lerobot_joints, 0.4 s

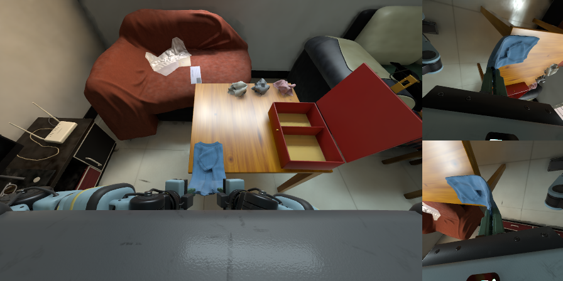R joints 47 27 -65 138 9 -93 -20, 315 -34 702, 39 31 -87, -91 0 -41, 4. L joints 68 39 -85 142 15 -84 -1, 313 69 703, 39 -32 -86, 91 -1 41, 4. Torso joints 332. Base. Head 0 58. Camera 207 0 1217, 53 0 -85, 0 -100 0
{"right_j1.pos": 47.0, "right_j2.pos": 26.7, "right_j3.pos": -65.5, "right_j4.pos": 138.4, "right_j5.pos": 8.8, "right_j6.pos": -93.3, "right_j7.pos": -19.6, "right_grip.pos": 4, "left_j1.pos": 67.9, "left_j2.pos": 39.5, "left_j3.pos": -85.2, "left_j4.pos": 142.1, "left_j5.pos": 15.1, "left_j6.pos": -84.4, "left_j7.pos": -0.7, "left_grip.pos": 4, "t1.pos": 331.6, "forward.pos": 0.0, "left.pos": 0.0, "turn_left.pos": 0.0, "pan.pos": 0.0, "tilt.pos": 58.1}

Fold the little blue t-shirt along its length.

{"right_j1.pos": 49.1, "right_j2.pos": 24.5, "right_j3.pos": -62.5, "right_j4.pos": 138.8, "right_j5.pos": 14.9, "right_j6.pos": -98.0, "right_j7.pos": -19.7, "right_grip.pos": 0, "left_j1.pos": 70.3, "left_j2.pos": 39.3, "left_j3.pos": -81.9, "left_j4.pos": 142.9, "left_j5.pos": 23.1, "left_j6.pos": -86.1, "left_j7.pos": -0.9, "left_grip.pos": 5, "t1.pos": 331.6, "forward.pos": 0.1, "left.pos": 0.1, "turn_left.pos": 0.0, "pan.pos": 0.0, "tilt.pos": 58.1}
